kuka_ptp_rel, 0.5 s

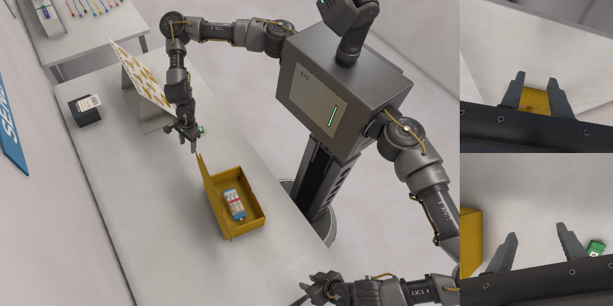R joints 86 54 -118 115 -52 -18 -44, 446 -330 118, 14 11 -98, 18 -98 -8, 60. L joints 78 73 -108 109 -43 10 31, 412 376 141, 8 -49 -87, 100 -1 9, 35. Torso joints 903. Base. Camera 759 425 1289, -31 -45 -84, -82 58 0

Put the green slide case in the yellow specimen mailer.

R: PTP_REL {A1 -0.18, A2 0.63, A3 -1.45, A4 2.65, A5 1.47, A6 -14.05, A7 11.90}
L: PTP_REL {A1 0.13, A2 -0.01, A3 0.05, A4 0.08, A5 -0.15, A6 0.00, A7 0.12}
SET_torso({t1 -0.9})
